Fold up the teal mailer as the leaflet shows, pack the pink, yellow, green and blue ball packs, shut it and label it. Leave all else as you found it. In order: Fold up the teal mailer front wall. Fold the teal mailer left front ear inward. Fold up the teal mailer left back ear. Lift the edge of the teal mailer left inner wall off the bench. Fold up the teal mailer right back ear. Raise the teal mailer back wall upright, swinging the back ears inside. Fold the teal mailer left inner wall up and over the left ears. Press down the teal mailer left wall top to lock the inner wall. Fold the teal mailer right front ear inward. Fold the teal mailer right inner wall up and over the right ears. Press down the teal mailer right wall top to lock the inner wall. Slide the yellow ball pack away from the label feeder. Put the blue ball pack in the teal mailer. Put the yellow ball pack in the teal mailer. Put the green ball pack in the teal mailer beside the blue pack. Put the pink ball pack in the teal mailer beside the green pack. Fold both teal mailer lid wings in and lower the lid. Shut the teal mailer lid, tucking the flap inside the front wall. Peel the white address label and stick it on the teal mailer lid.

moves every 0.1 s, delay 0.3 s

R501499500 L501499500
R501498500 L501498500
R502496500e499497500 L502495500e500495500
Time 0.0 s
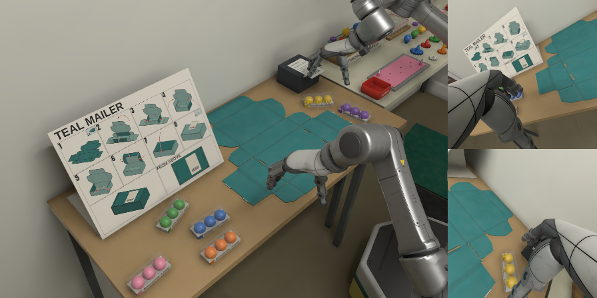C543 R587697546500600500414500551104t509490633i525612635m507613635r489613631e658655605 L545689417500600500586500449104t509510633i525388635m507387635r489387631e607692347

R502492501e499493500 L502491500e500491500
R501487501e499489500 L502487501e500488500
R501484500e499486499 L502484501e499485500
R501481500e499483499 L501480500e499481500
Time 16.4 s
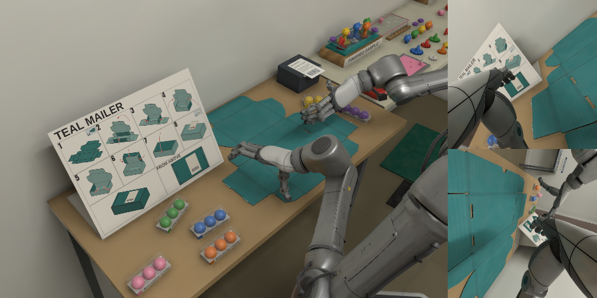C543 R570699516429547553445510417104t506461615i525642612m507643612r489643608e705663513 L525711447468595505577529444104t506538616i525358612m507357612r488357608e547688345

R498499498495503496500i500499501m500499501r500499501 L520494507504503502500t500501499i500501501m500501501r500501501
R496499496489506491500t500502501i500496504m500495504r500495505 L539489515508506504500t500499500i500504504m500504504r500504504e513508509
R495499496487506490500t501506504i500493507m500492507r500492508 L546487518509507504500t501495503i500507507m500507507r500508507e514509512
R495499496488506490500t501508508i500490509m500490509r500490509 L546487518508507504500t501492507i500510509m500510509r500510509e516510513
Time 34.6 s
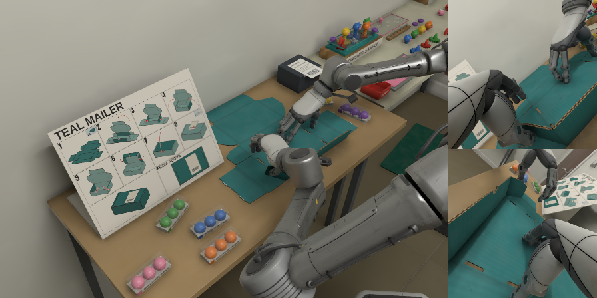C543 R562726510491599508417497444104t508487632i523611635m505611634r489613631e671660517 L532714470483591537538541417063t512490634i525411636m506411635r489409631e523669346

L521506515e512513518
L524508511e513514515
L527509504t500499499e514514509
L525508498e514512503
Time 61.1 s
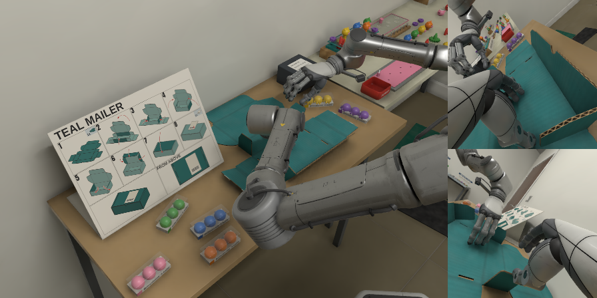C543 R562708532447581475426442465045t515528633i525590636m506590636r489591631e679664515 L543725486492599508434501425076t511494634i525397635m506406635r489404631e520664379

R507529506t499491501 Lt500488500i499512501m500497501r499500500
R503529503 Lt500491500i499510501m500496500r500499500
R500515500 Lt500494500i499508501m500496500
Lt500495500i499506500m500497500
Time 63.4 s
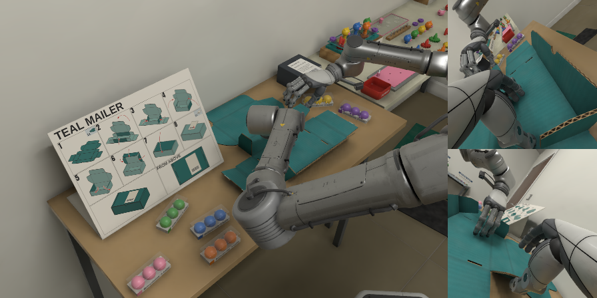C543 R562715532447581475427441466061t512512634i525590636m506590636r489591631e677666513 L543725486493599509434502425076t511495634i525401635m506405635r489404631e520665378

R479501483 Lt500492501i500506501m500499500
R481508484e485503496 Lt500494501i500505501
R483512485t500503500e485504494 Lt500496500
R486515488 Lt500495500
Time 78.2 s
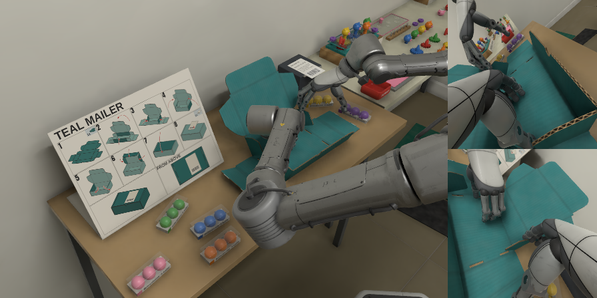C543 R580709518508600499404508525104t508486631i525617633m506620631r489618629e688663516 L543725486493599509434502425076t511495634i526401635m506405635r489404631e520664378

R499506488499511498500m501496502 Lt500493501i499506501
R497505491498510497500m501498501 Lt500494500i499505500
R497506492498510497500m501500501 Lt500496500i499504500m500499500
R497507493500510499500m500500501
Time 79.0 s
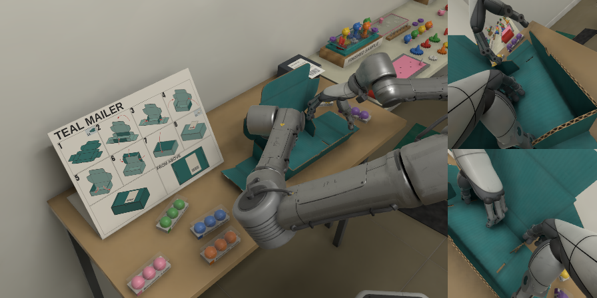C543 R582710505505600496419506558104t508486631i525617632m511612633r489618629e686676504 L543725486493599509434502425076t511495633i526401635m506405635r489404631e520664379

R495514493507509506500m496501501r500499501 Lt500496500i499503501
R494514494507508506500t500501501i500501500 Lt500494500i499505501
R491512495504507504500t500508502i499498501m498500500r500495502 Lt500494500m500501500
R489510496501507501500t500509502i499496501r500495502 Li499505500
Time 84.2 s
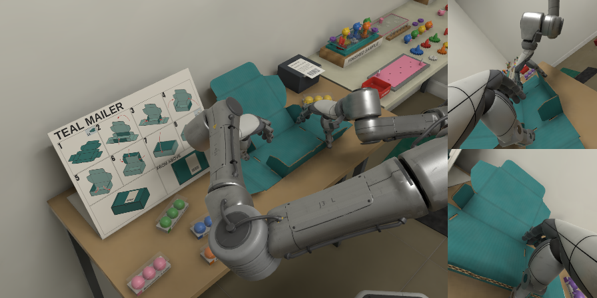C543 R570715499493599511447487584104t509488632i525614634m507613635r489614631e673689486 L522699463527592528431539438061t512488634i524411636m506410636r489410631e511652353

L485530486506502493500
L496533495503501496500
L508531505
L520517516e506508515
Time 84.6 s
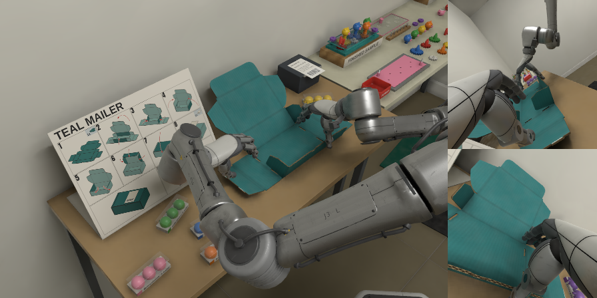C543 R570715499493599511447487584104t509489632i525614634m507613635r489614631e673689486 L512708455542584536436555446061t512488634i524411636m506410636r489410631e515660354

L526502520e503504509
L521487515
R501499499 L514478509
L511471508
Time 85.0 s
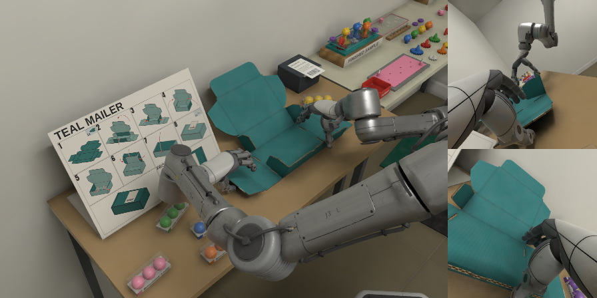C543 R570715499493599511447487584104t509489632i525614634m507613635r489614631e673689486 L515720457545581538438559449061t512488634i524411636m506410636r489410631e519665360

L514468510
L518470513
L520473515
L522477517e496495508
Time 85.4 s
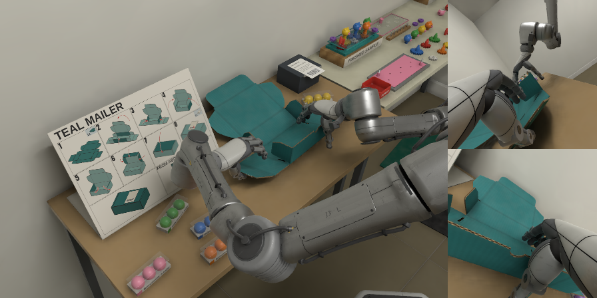C543 R570715499493599511447487584104t509489632i525614634m507613635r489614631e673689486 L522712463545581537437558448062t512488634i524411636m506410636r489410631e518664358

L523483518e497497510
L523488518e500501512
L520492515t500499501e501502512
L511495508
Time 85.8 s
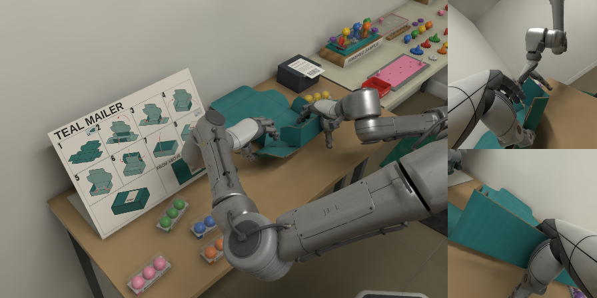C543 R570715499493599511447487584104t509489632i525614634m507613635r489614631e673689486 L530701469545581537437558448062t512489634i524411636m506410636r489410631e516662359

L500499499
L488504488t500497500
L478509480
L474513477t500499500
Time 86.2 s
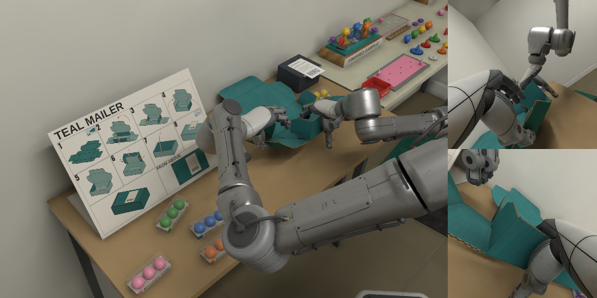C543 R570715499493599511447487584104t509489632i525614634m507613635r489614631e673689486 L537697475545581537437558448063t512489635i524411636m506410636r489410631e516661362

L474514477
L473513477t500501500
L471507476t500499500i500502500m500503500r500502500e495493496
L469493474t501496500i500505500m500505500r500505500
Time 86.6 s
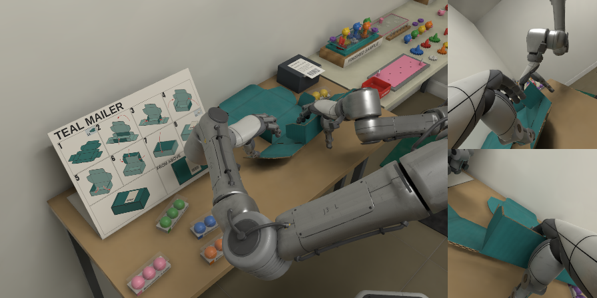C543 R570715499493599511447487584104t509489632i525614634m507613635r489614631e673689486 L528701468545581538437559449060t512487635i524411636m506410636r489410631e516662358

L469488475501500499500m500505500
L472508479504501495500i500504500m500504500r500505500
L480530486506500493500t500495499i500503499r500502500
L495541500508499496500t500500499i500501500
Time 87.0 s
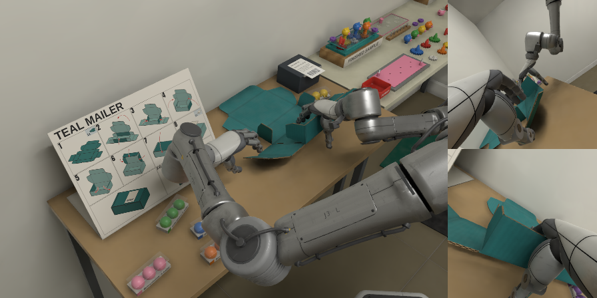C543 R570715499493599511447487584104t509489632i525614634m507613635r489614631e673689486 L515703457545581538438559449057t513486635i524413636m506413636r489412631e515659354

L507538509508498499500t500499500
L508521507505498500500
hold
hold
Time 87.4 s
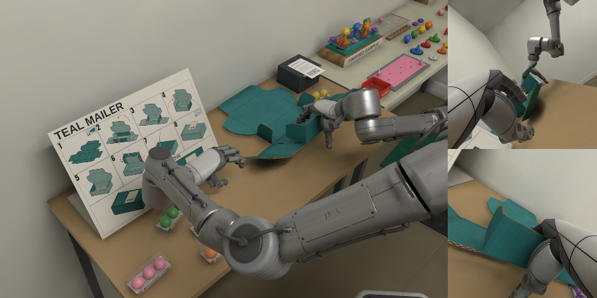C543 R570715499493599511447487584104t509489632i525614634m507613635r489614631e673689486 L506713452551573546443568454048t513481634i524417635m506417636r489416631e518664360

hold
hold
hold
R502498501 L503498501
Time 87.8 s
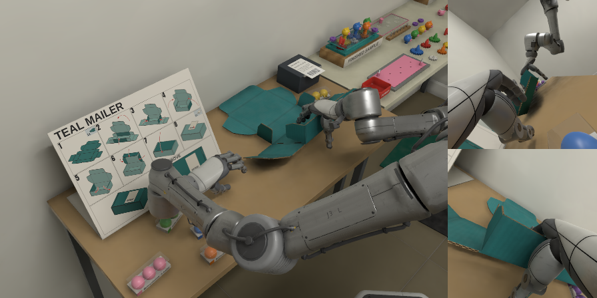C543 R570715499493599511447487584104t509489632i525614634m507613635r489614631e673689486 L508718454550571550444570457049t513482634i524417636m506417636r489416631e520667363

R503498501 L503497500
hold
hold
hold
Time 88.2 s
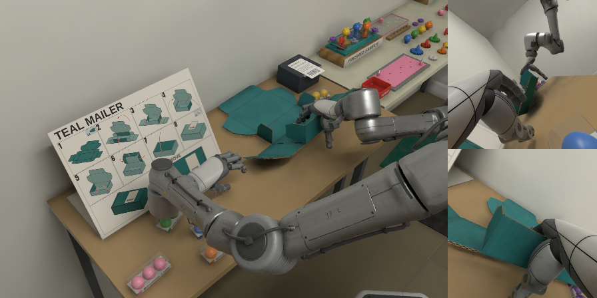C543 R570715499493599511447487584104t509489632i525614634m507613635r489614631e673689486 L508718454550571550443570456049t513482634i524417636m506417636r489416631e520667363

R502492499 L506485502496498502500t500503500i500497500m500497500r500497500e494493485
R503484499t501506501i500499500m500499500r500499501 L510471504492495504500t499506500i500494500m500493500r500494500
R504475500500499500500t501509501i500496501m500495500r500495501 L512466503491493505500
R504468502499497499500t501508501i500493502m500492501r500492501e494491512 L512466502491493505500
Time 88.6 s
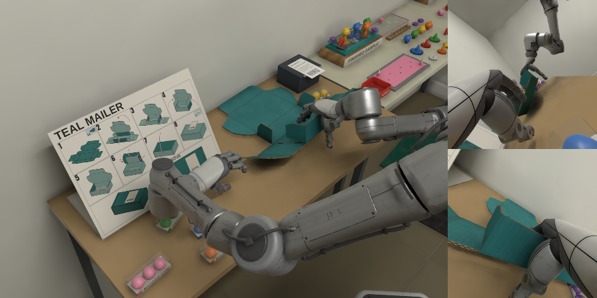C543 R571715499493599511447487584104t509489632i525614634m507613635r489614631e673689486 L508717454549572549444569455049t513482634i524416636m506417636r489416631e520667362

R504461506497495498500i500492501r500495500e491486518 L505469494491496505500
R504456510497494498500t500503500i500492500m500494500r500495500e489484521 L496473487492499506500
R504455511497493498500t501506500i500492500m500492500r500494500e490483521 L492475483493500507500
R504461511498491498500t501508500i500492500m500490500r500491500e493483520 L493478483493500507500
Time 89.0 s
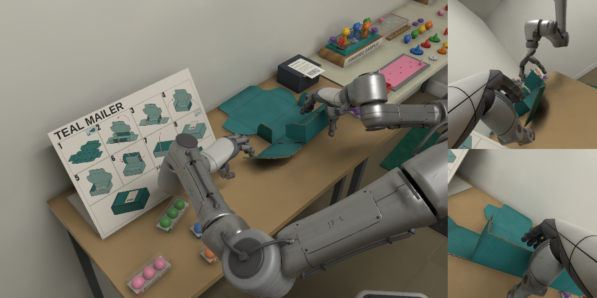C543 R572701500493599509443489581092t510498634i525606636m507606636r489607632e671685491 L512703454538583541443556440061t512487634i524411636m506410636r489410631e515657346

R505477513500488498500t502510500i500490500m500490500r500490500e505485520 L497486489495500505500
R505492516501484499500t502510500i500490500m500490500r500490500
R505498518501482500500t502511500i500490500m500489500r500490500
R505500517501482500500t502511500i500490500m500489500r500489500
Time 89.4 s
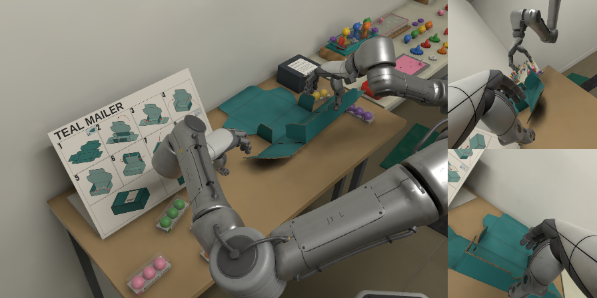C543 R573686504495600506434493575075t511505634i525597636m506597635r489599631e668680498 L508695448530590532438544435061t512487634i524411636m506410636r489410631e511648340

R504500517501482500500t502510500i500489500m500489500r500489500
R504500517501482500500t501508500i500495500m500495500r500490500
R504500517501483501500t500502500i500495500m500496500r500495500
R505500517501483501500t500502500r500497500
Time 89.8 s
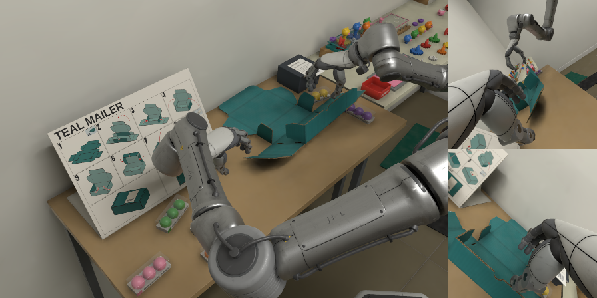C543 R574685511495600506416493554048t513519634i525583636m506583635r489585632e677674506 L508694448530590532438544435061t512487634i524411636m506410636r489410631e510647339

R505499517501482500500t500502499i500497499
R504500516501482500500t501513497i499492498m500495498
R503501516501482500500t500501500i500501500m500499500
R503502516502482500500t500503500i500498500m500498500
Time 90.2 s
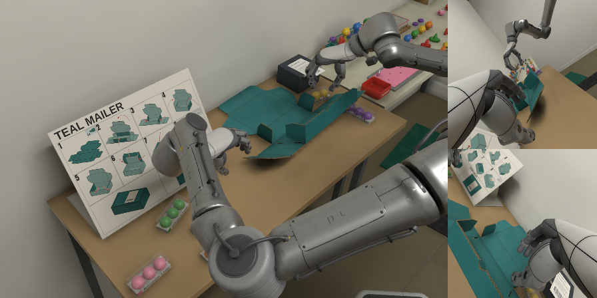C543 R576685519494600507405492529037t514524634i525577636m506577635r489578632e685667513 L508694447530590532438544435061t512487634i524411636m506410636r489410631e510647339

R502506515502482500500t499494502i501504501m500502501
R501510514502482500500
R501512514502483499500
R500512514502482499500
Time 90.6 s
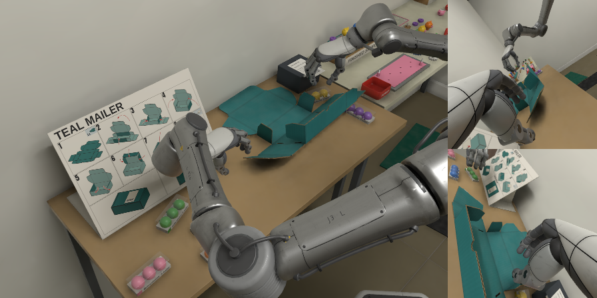C543 R576687527492599507400493497030t515528633i525574635m506575635r489578632e691656520 L508694447530590532438544435061t512487634i524411636m506410636r489410631e510647339

R500512513502482499500
R500511513502482499500
R500512513502482499500
R500512513502482500500
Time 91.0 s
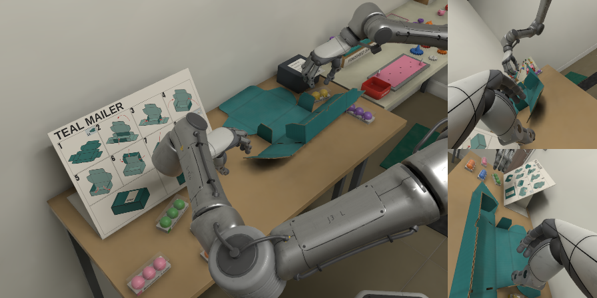C543 R576692532492599508404494473035t514525634i525576635m506576635r489578632e690651523 L508694447530590532438544435061t512487634i524411636m506410636r489410631e510647339

R500511513502482500500
R500511513502482499500
R500512513502482499500
R500511512502484499500
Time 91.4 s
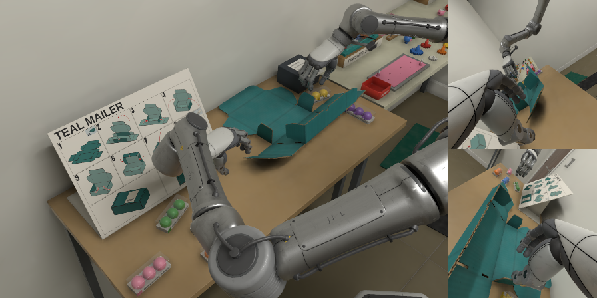C543 R575698538490599508415496448035t514525634i525576635m506576635r489577632e685647526 L508694447530590532438544435061t512487634i524411636m506410636r489410631e510647339

R501506507502490499500
hold
hold
hold
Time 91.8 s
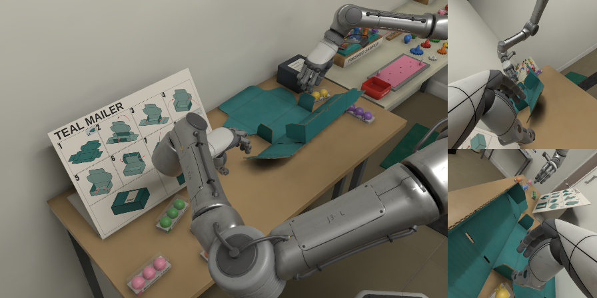C543 R575703544489599508430499428035t514525634i525576635m506576635r489577632e676645526 L508694447530590532438544435061t512487634i524411636m506410636r489410631e510647339

hold
hold
L501499499
hold
R501499499
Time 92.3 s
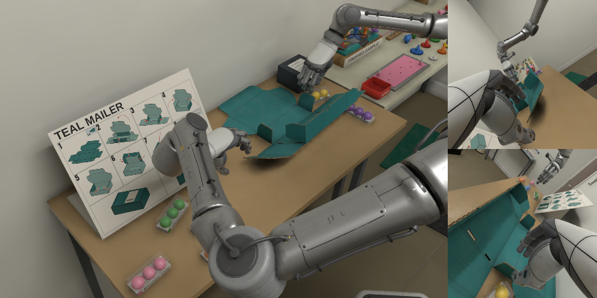C543 R575703544490599509431500427035t514525634i525576635m506576635r489577632e675645526 L508694447530590532438544435061t512487634i524411636m506410636r489410631e510647339

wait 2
R499511501t500503500i500497500m500497500r500497500
R497523502t501506499m500498500r500496500
R498524502t500502500i500499500r500499500
R499518502t500501500i500499500m500499500r500498500
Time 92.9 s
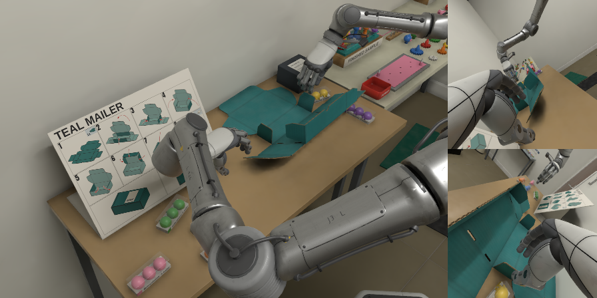C543 R575703544490599509431500427035t514525634i525576635m506576635r489577632e675645526 L508694447530590532438544435061t512487634i524411636m506410636r489410631e510647339

R500514501t500508498i499495499m500497499
R500512501t500501500i500499500m500499500
R500507500
Rt499496501
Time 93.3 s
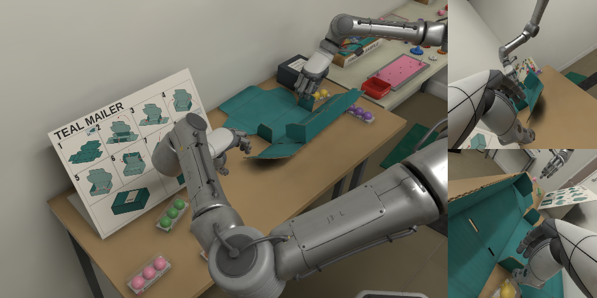C543 R573713545490599509431499427030t515528634i525574635m506574635r489575632e671649524 L508694447530590532438544435061t512487634i524411636m506410636r489410631e510647339

hold
Rt500501500i500499500m500498500r499498500
Rt501505500i500495500m500495500r499495500
Rm500495500r500495500
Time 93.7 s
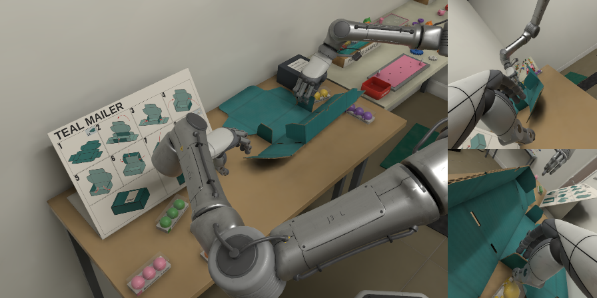C543 R573716546490599509431500427028t515529634i525573635m506573635r489573631e670650523 L508694447530590532438544435061t512487634i524411636m506410636r489410631e510647339

Rt501504500i500495500m500495500r500494500
Rt501504500i500495500m500495500r500494500
Ri500495500m500495500r500494500
Rt501504500i500495500m500495500r500494500
Rt501504500i500495500m500495500r500494500
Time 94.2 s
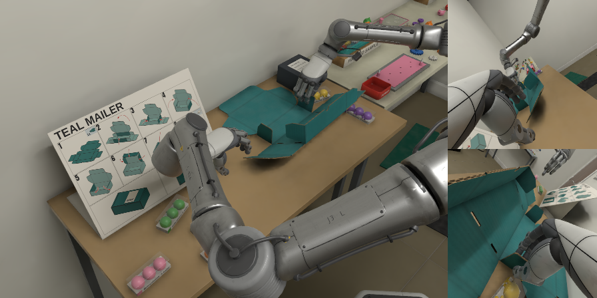C543 R573716546490599509431500427017t516534634i525568635m506568635r489567632e670650523 L508694447530590532438544435061t512487634i524411636m506410636r489410631e510647339

Ri500495500m500495500r500494500
Rt501504500i500494500m500495500
Ri500495500m500495500
Rt500503499i499498499m500499499r500498499
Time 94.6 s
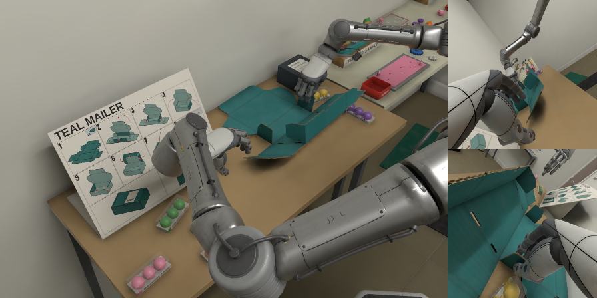C543 R573716546490599509431500427006t517539634i525561636m506561636r488559632e670650523 L508694447530590532438544435061t512487634i524411636m506410636r489410631e510647339

Rt501512496i498495497m500498498r500497499
Rt502521492i498491495m500496497r500496498
Rt502522491i498490495m500495497
Rt502521491i498489495m499494497
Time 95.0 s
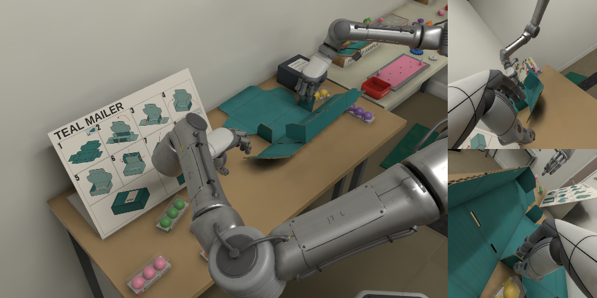C543 R573716546490599509431500427001t517540635i525557636m506557636r488556632e670650523 L508694447530590532438544435061t512487634i524411636m506410636r489410631e510647339

Rt502520491
Rt502520492
Rt501520492
Rt501520492
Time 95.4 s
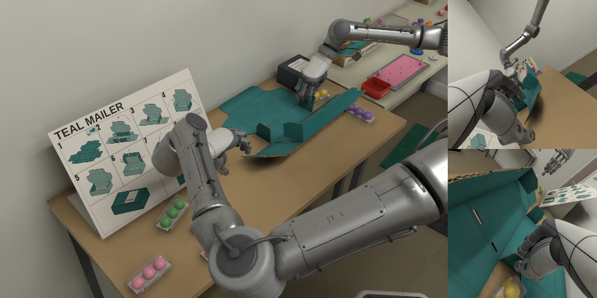C543 R573716546490599509431500427000t517543634i525557635m506557635r488555631e670650523 L508694447530590532438544435061t512487634i524411636m506410636r489410631e510647339

Rt501520492
Rt501520492
R501498499t501520492
R499496496t501520492
R495494493t501520492i498489496
R490496487t501520492
R486498481t501520492
R485499478500501500500t501520492
